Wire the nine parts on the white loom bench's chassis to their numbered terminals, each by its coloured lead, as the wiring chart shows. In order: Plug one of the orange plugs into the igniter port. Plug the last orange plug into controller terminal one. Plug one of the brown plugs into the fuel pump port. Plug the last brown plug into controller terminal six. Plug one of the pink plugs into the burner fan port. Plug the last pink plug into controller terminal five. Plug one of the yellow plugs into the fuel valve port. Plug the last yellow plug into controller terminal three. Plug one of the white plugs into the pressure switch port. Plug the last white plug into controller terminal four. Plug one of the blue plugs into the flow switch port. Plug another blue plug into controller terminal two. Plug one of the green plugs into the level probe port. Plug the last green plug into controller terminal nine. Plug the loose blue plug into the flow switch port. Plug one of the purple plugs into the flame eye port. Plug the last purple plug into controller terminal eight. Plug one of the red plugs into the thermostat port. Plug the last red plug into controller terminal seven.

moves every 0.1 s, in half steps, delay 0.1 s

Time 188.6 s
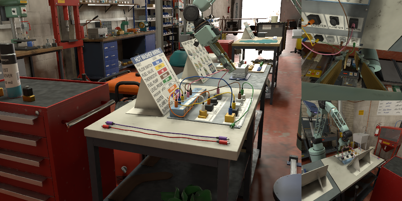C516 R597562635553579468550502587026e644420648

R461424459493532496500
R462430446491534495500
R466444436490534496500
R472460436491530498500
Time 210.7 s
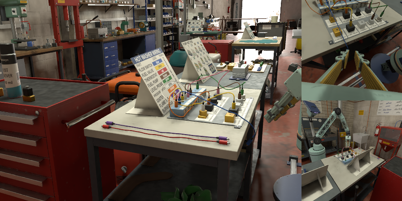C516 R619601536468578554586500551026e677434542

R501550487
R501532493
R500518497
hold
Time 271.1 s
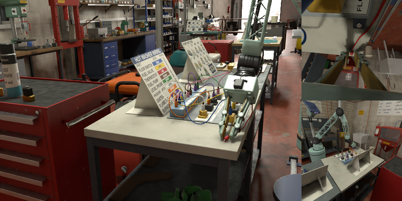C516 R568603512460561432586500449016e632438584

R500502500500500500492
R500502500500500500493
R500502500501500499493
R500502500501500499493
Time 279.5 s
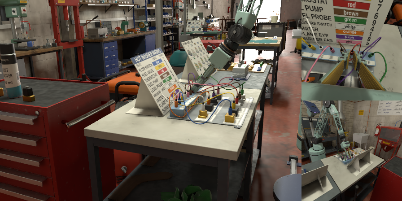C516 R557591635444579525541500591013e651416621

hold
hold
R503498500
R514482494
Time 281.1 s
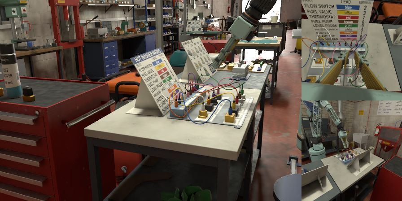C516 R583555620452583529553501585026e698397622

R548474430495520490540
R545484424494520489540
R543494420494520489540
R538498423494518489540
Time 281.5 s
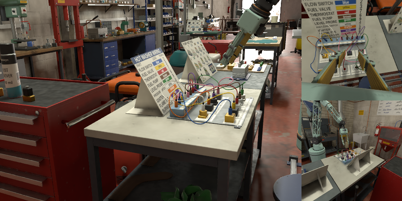C516 R593551605461586533565501576072e702397618

R531502434494512492540
R522504452495506493540
R513502471497502497540
R505502486497502497540
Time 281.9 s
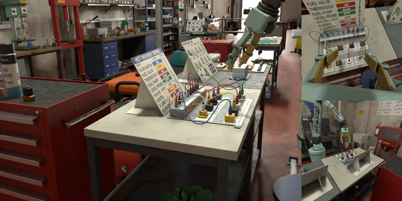C516 R598551594465587534569500572122e701398614

R503500494497500497540
R500500500499500499533
hold
hold
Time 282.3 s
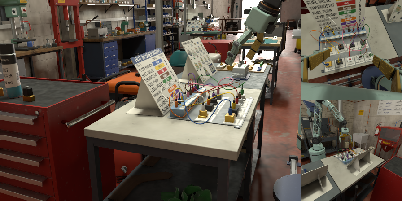C516 R598551593466588533570500572176e701398614

hold
hold
hold
hold
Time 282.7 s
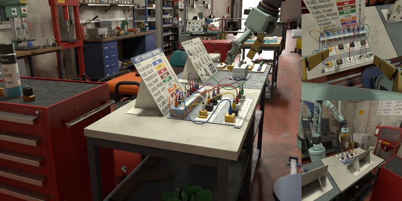C516 R598551593466588533570500572176e701398614

hold
hold
hold
hold
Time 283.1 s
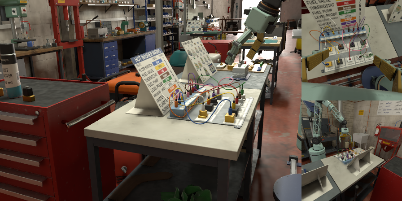C516 R598551593466588533570500572176e701398614

done
